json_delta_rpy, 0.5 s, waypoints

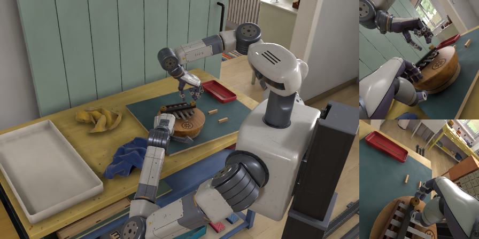R 488 -297 943, 0 0 -100, -64 -77 0, 33, tips 15 23 124, 23 71 125, 6 71 125, -10 40 66, -21 39 59. L 476 -128 878, 24 -54 -81, -32 74 -59, 30, tips 15 -24 124, 21 -69 125, 4 -68 125, -12 -70 122, -27 -72 109. Base. Camera -140 915 1748, 40 -73 -56, -86 -51 4

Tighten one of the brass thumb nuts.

{"right": {"position": {"x": 25.9, "y": 35.7, "z": 5.8}, "rotation": {"roll": -0.1, "pitch": 0.1, "yaw": 56.3}, "grip": 0.36, "thumb": {"thumb_x": 0.2, "thumb_y": -0.9, "thumb_z": 0.0}, "index": {"index_x": 0.0, "index_y": 0.9, "index_z": 0.0}, "middle": {"middle_x": 0.0, "middle_y": 1.0, "middle_z": 0.0}, "little": {"little_x": -0.3, "little_y": 0.3, "little_z": 0.0}}, "left": {"position": {"x": 0.4, "y": -1.7, "z": -8.1}, "rotation": {"roll": 0.9, "pitch": 0.9, "yaw": -0.1}, "grip": 0.30, "thumb": {"thumb_x": 0.1, "thumb_y": 0.1, "thumb_z": 0.0}, "index": {"index_x": 0.0, "index_y": 0.1, "index_z": 0.6}, "middle": {"middle_x": 0.3, "middle_y": 2.3, "middle_z": 0.7}, "ring": {"ring_x": 0.0, "ring_y": -0.4, "ring_z": 0.1}, "little": {"little_x": 0.1, "little_y": 0.1, "little_z": 0.0}}, "base": {"forward": -0.1, "left": -0.1, "turn_left": 0.0}}
